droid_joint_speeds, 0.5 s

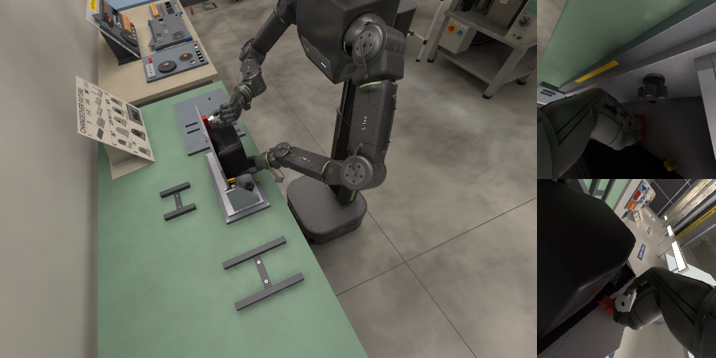R joints 35 28 -67 122 -30 -42 -18, 505 40 1178, 100 0 -1, 0 100 6, 13, tips 12 20 104, 14 56 105, 6 37 56, -8 33 51, -17 33 46. L joints 29 43 -79 105 -38 -39 -44, 503 109 961, 100 0 9, -7 65 76, 13, tips 16 -21 104, 13 -57 105, 6 -37 55, -8 -34 50, -18 -33 45. Torso joints 892. Base. Camera 522 691 1701, -13 -56 -82, -92 38 -11

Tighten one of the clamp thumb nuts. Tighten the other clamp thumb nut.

[-0.63, -0.47, 0.51, -0.32, -2.00, 0.43, 2.19, 0.99, 0.000, -0.004, 0.001, -0.002, 0.009, 0.005, 0.000, 0.002, -0.004, 0.000, 0.002, -0.005, -0.002, 0.002, -0.004, 0.21, -0.29, -0.25, -0.08, 0.34, -0.89, -0.96, 1.00, -0.007, 0.011, 0.004, -0.003, -0.009, 0.004, 0.000, -0.002, -0.003, 0.000, -0.002, -0.002, -0.001, -0.002, -0.002, 0.001, 0.000, 0.000, 0.000]
